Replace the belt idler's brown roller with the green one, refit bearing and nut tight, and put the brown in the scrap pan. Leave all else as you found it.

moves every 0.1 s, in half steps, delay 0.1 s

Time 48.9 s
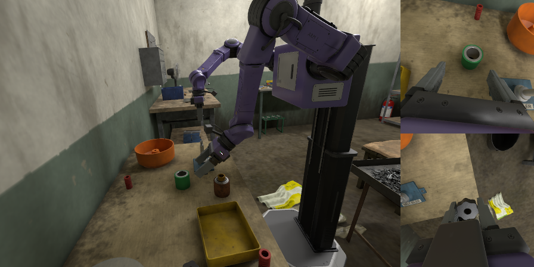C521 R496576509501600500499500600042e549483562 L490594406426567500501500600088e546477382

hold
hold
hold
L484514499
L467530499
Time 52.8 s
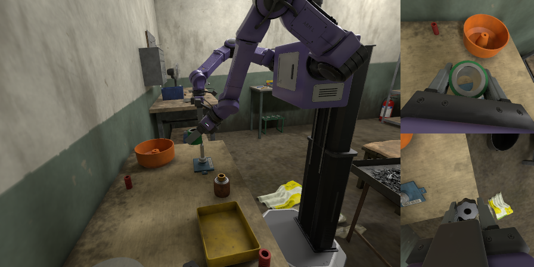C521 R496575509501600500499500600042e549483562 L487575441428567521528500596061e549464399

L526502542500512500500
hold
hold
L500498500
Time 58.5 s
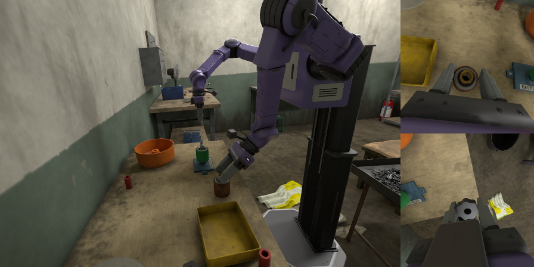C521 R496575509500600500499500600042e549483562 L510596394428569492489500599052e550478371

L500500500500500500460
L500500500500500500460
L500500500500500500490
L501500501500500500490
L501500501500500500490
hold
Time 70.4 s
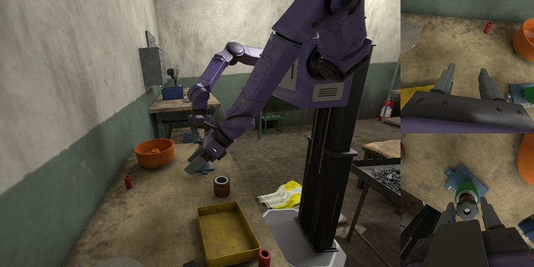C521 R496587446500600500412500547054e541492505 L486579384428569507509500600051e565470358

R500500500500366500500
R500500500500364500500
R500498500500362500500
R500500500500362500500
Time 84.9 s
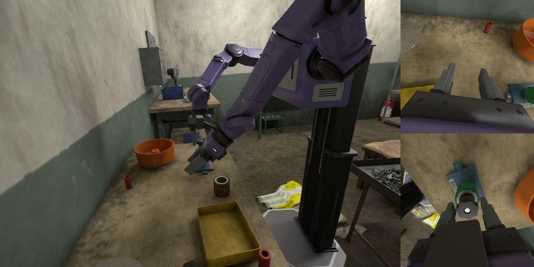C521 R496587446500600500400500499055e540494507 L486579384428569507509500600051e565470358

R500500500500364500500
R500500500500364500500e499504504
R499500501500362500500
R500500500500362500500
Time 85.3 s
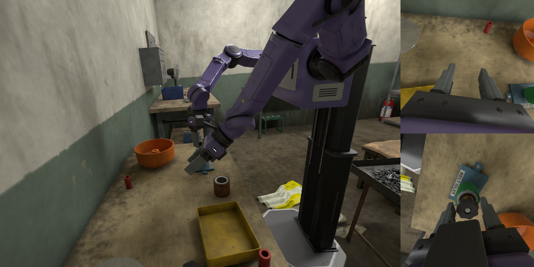C521 R496587446500600500440500420055e539496509 L486579384428569507509500600051e565470358

R500500500500364500500
R500500500500364500500
R501500501500364500500
R500500500500362500500
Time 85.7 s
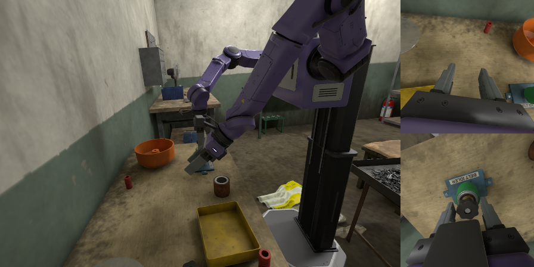C521 R496587446500600500508500400055e539497509 L486579384428569507509500600051e565470358

R500500500499364499500e500502503
R500500500499364499500
R500500500500364500500
R500500500500362500500
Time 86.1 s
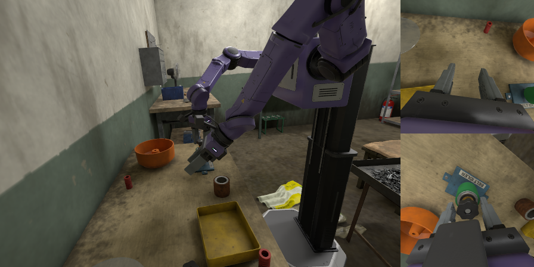C521 R496587446501600500584499446055e539498510 L486579384428569507509500600051e565470358

R501500501500362500500
R501500501499364499500
R500498500500364500500
R500500500500364500500
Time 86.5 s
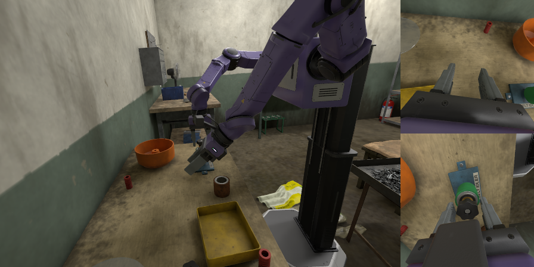C521 R496587446501600500599499516055e538499511 L486579384428569507509500600051e565470358

R500500500500364500500
R500500500499364499500e501498501
R500500500499364499500
R500500500500362500500
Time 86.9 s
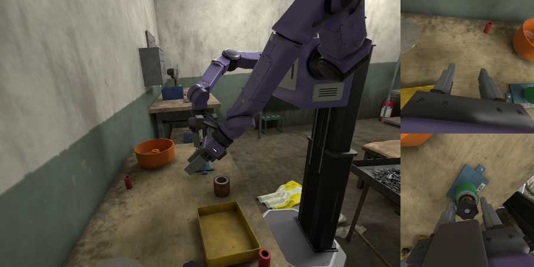C521 R496587446500600500556499583055e538500511 L486579384428569507509500600051e565470358

R500500500500362500500
R500500500500370500500
R500500500500410500500
R501500501500454500500
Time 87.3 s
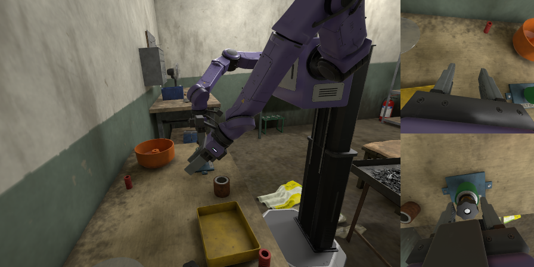C521 R496587446500600500478500597055e538500511 L486579384428569507509500600051e565470358

hold
hold
hold
R500500500500506500460
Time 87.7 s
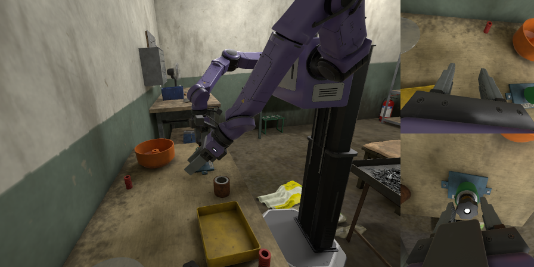C521 R496587446500600500458500591055e538500511 L486579384428569507509500600051e565470358

R500500500500518500460
R500500500500556500460
R499500501500596500490
R499500501500624500490
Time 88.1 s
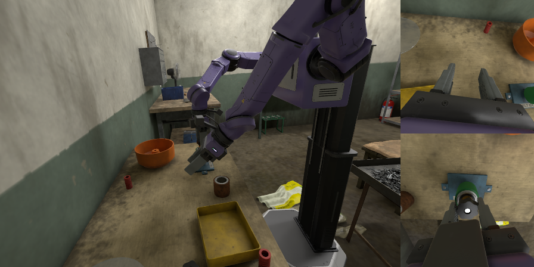C521 R497587446500600500485500599043e538500511 L486579384428569507509500600051e565470358

R499500501500634500490e501494496
R499500501500636500500
R499500501500638500500
R499500501500638500500
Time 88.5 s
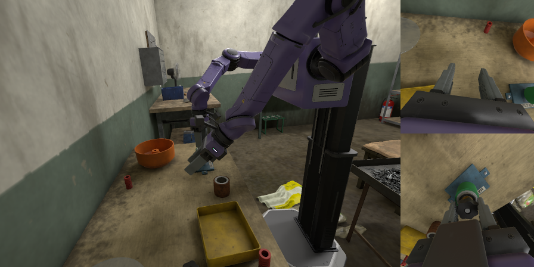C521 R496587446501600500553500585043e538500511 L486579384428569507509500600051e566470358

R500500503500638500500
R500500503500636500500
R500500503500636500500
R500500503500636500500e501492496
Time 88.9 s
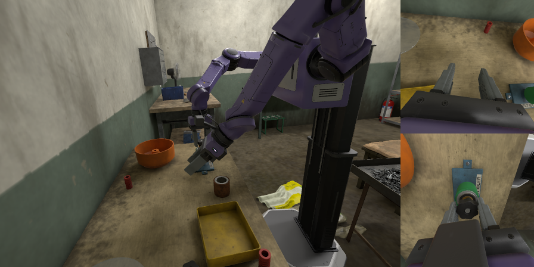C521 R496588446500600500600500509043e538499511 L486579384428569507509500600051e566470358

R500500503500636500500
R500500503500638500500
R500500503500638500500
R501500504500638500500
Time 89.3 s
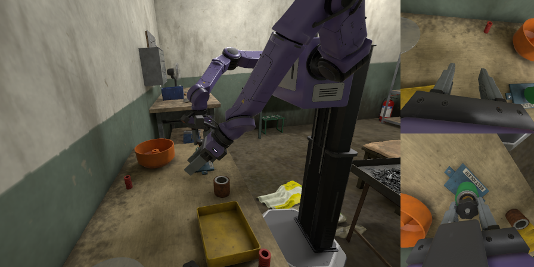C521 R496588446500600499581500441043e539498510 L486579384428569507509500600051e565470358

R501500504500636500500e501492496
R503500503500636500500
R503500503500636500500
R501500501500638500500
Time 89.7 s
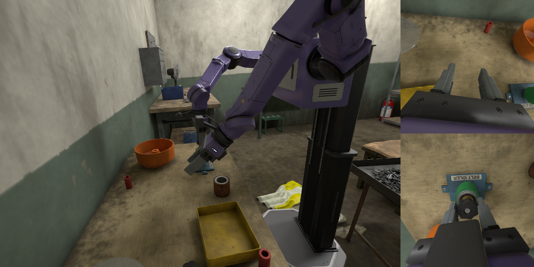C521 R496588446500600500502500400043e539497510 L486579384428569507509500600051e565470358

R501500501500636500500e504490490
R501500501500636500500
R501500501500636500500
R501500501500638500500
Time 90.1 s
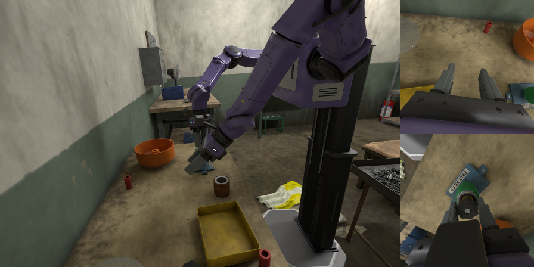C521 R496588446499600500435500424043e539496508 L486579384428569507509500600051e565470358

R501500501500638500500
R501500501500638500500
R501500501500636500500
R500500500500636500500e507488487
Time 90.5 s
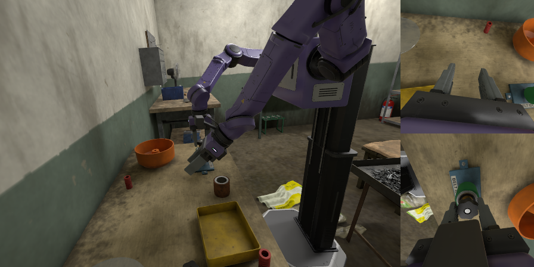C521 R496588446500600500400500496043e540495508 L486579384428569507509500600051e565470358

R500500500500628500500
R500498500500592500500
hold
hold
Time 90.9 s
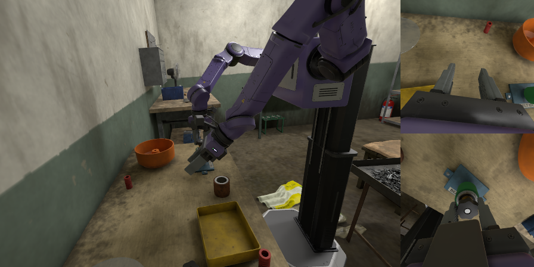C521 R496588446500600500420500560043e541494506 L486579384428569507509500600051e565470358

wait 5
R499496501
hold
hold
R499496501500496500511
R499496501500482500500
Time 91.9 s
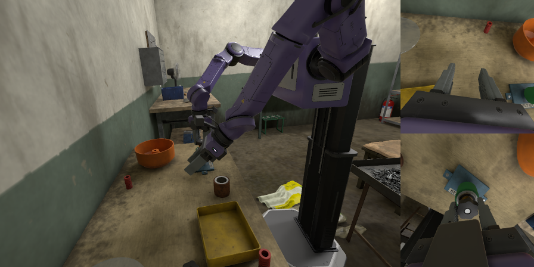C521 R496588446500600500421500562043e541493506 L486579384428569507509500600051e565470358

R500498500500444500500
R500500500500404500500 L500500500
R501502499500376500500
R501500501500366500500
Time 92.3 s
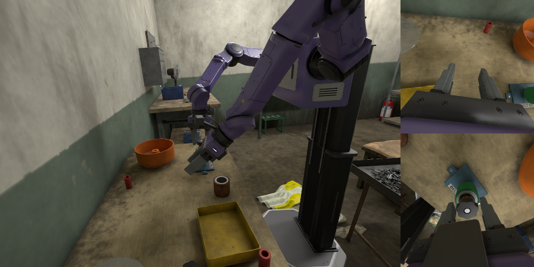C521 R496587446500600500404500529054e540494506 L486579384428569507509500600051e565470358

R503500500500364500500
R501500501500364500500
R500500500500364500500
R500500500500364500500
